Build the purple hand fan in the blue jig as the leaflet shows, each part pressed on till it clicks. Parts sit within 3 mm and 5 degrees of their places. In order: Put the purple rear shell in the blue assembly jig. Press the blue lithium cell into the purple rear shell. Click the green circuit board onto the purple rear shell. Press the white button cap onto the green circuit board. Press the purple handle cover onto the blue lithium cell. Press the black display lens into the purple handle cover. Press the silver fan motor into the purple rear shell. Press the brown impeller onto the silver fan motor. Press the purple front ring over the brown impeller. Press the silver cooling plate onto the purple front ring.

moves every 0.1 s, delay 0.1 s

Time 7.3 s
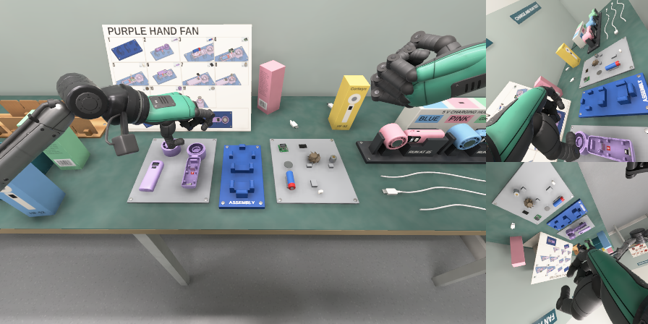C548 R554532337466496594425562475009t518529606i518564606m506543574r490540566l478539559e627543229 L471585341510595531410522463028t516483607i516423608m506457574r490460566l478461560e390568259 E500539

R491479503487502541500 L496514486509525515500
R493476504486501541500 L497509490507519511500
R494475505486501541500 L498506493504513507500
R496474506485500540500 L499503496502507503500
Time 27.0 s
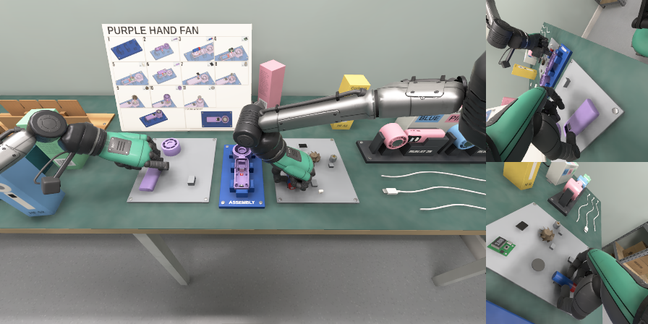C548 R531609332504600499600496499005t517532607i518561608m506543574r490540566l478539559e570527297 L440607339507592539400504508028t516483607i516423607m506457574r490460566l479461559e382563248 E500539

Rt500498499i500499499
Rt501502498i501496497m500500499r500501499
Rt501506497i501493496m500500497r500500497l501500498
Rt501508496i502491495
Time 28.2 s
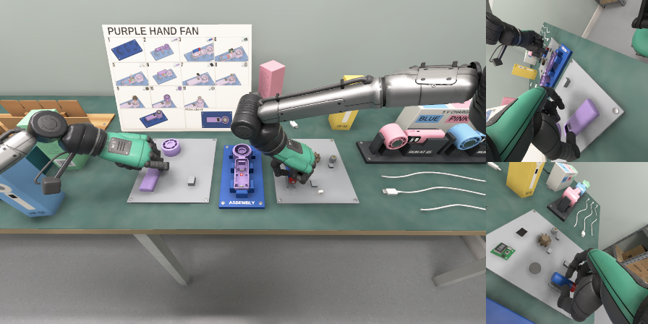C548 R529601332504600500600496507004t518532607i520560608m506544566r490540558l479540553e571521297 L440607339507592539400504508028t516483607i516423607m506457574r490460566l479461559e382563248 E500539

R481494499500465501500m500501498r499501498e502485497
R486497499500464500500
R489499498500463500500
R490499498500463501500m500501499r500502499l500501499
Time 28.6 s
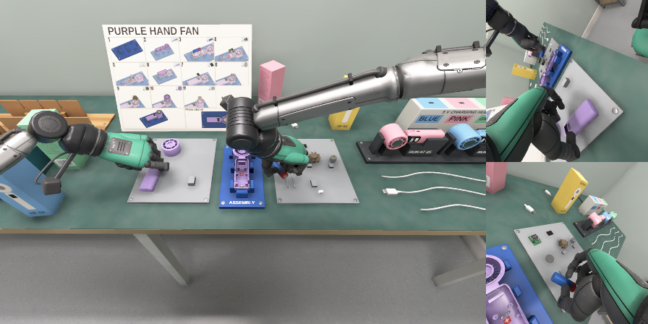C548 R522598332504600501583496556005t518532607i520560608m506544564r490541556l478541552e573516295 L440607339507592539400504508028t516483607i516423607m506457574r490460566l479461559e382563248 E500539

R491499499500464501500e519491492
R492499499500464501500e520489490
R492499499500464501500e523493489
R493499499501464501500e525495488
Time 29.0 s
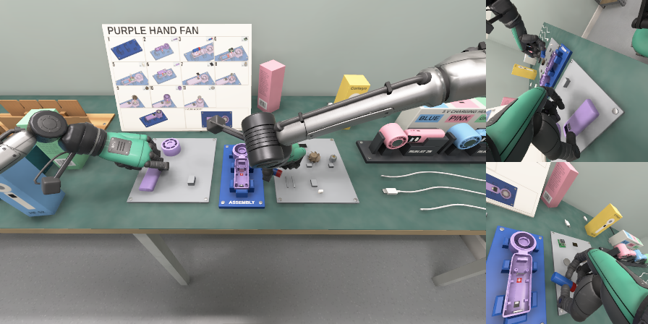C548 R518598332502600503541497591005t518532607i520560608m506545563r490543556l478542551e582512291 L440607339507592539400504508028t516483607i516423607m506457574r490460566l479461559e382563248 E500539

R493501499500464501500e525498488
R493499499500464501500e525497486
R493499499500463501500e526504487
R492499499500463502500e525509487
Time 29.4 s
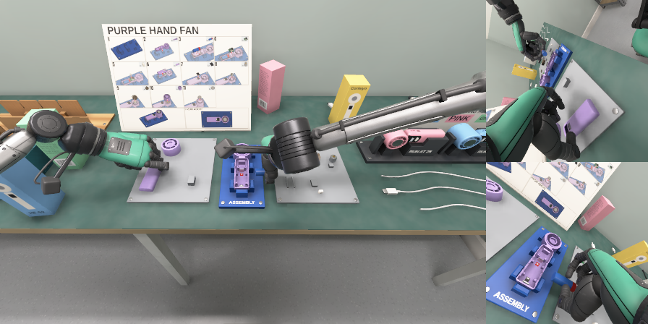C548 R514598332501600503488497599005t518532607i520560608m506545563r490543556l478542551e592512285 L440607339507592539400504508028t516483607i516423607m506457574r490460566l479461559e382563248 E500539

R493499500500464502500e522510488
R493500501500464501500e515510492
R492500501500465501500e508508496
R492499501499467501500e502500499
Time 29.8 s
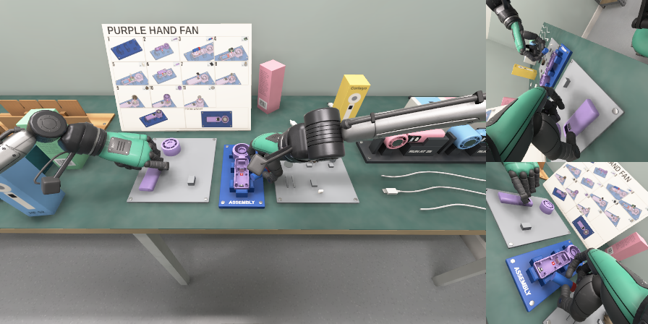C548 R511598331499600503443497582005t518532607i520560608m506545563r490543556l478542551e598514282 L440606339507592539400504508028t516483607i516423607m506456574r490460566l479461559e382563248 E500539

R492498501500469501500t501510494i500491496e496500503
R491499501501471501500e500515504
R490500501501471500500e502534506
R487499501500469500500e496537509
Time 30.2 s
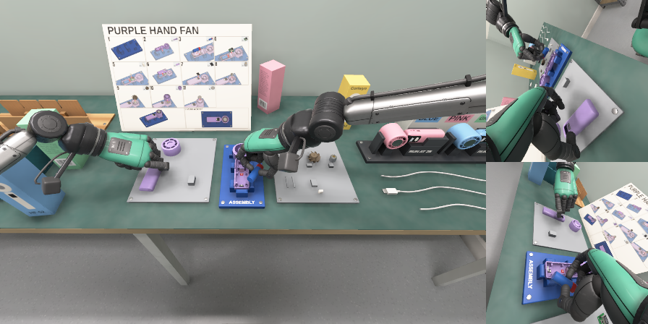C548 R507598332498600501410497543005t518532607i518560609m506545563r490543556l478542551e598521284 L440607339507592539400504508028t516483607i516423607m506457574r490460566l479461559e382563248 E500539

R484500499500470501500e488530512
R482499499500476501500e484519512
R484499499500484501500e485511510
R491499499500492500500
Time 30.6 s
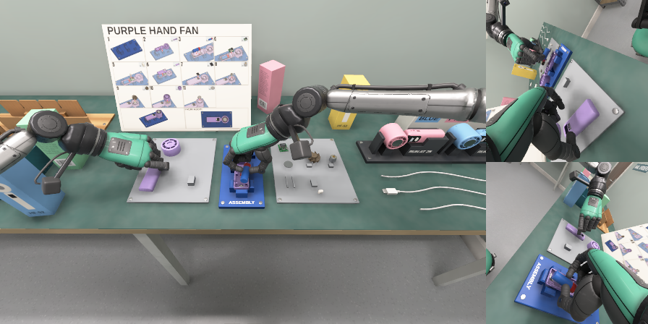C548 R500598331497600499400497506005t518533606i518560609m506545563r490543556l478542551e592531289 L440607339507592539400504508028t516483607i516423607m506457574r490460566l479461559e382563248 E500539

hold
R500499500
hold
R500500501501499500500
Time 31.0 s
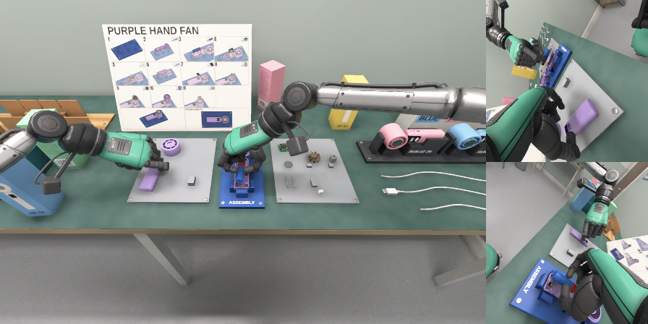C548 R499598331497600499400497502005t518533606i518560609m506545563r490543556l478542551e591531289 L440607339507592539400504508028t516483607i516423607m506457574r490460566l479461559e382563248 E500539

R501502503501497500500
R502505504501495500500
R502510503500496500500
R501513501500497500500t500509495i502489494
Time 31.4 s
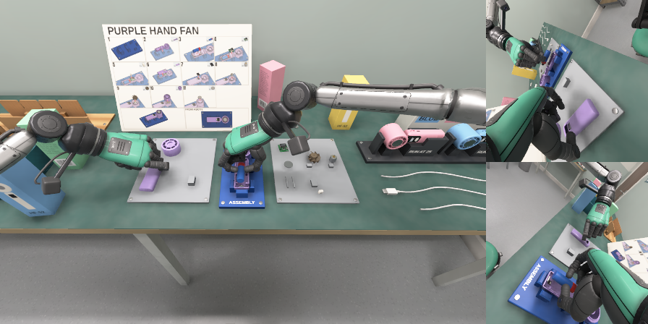C548 R499600333497600500400497497005t518533606i518560609m506545563r490543556l478542551e591533290 L440607339507592539400504508028t516483607i516423607m506456574r490460566l479461559e382563248 E500539

R501511500
R500507500
R500503500
hold
